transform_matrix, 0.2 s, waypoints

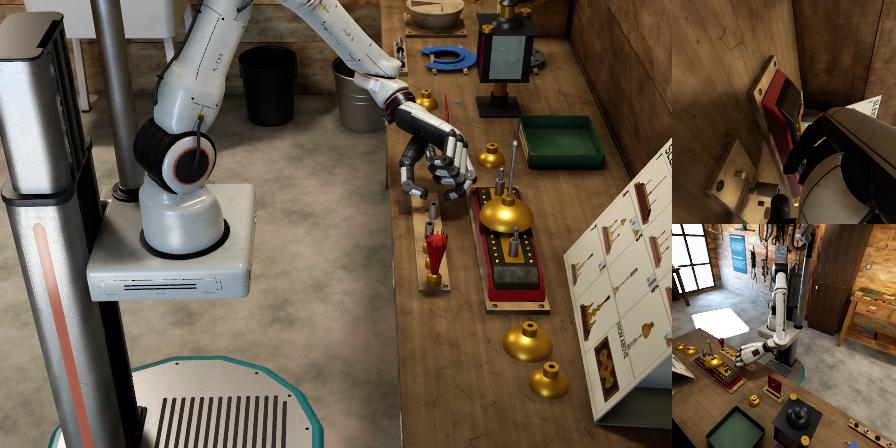R 544 74 46, -12 -74 -66, 98 -20 5, 15, tips 24 41 154, 25 92 156, 9 62 105, -14 57 94, -30 56 84. Base. Camera 325 -1452 1040, 1 82 -57, 100 -2 -1
matrix: 0.172 0.978 -0.118 0.544 0.643 -0.202 -0.738 0.074 -0.746 0.051 -0.664 0.046; gripper: 0.015; thumb: 0.024 0.041 0.154; index: 0.025 0.092 0.156; middle: 0.009 0.062 0.105; ring: -0.014 0.057 0.094; little: -0.030 0.056 0.084
base: 0.000 0.000 0.000

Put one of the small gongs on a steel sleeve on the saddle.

matrix: 0.303 0.937 -0.174 0.554 0.724 -0.345 -0.597 0.084 -0.619 0.054 -0.783 0.066; thumb: 0.024 0.042 0.154; index: 0.024 0.093 0.156; middle: 0.009 0.062 0.106
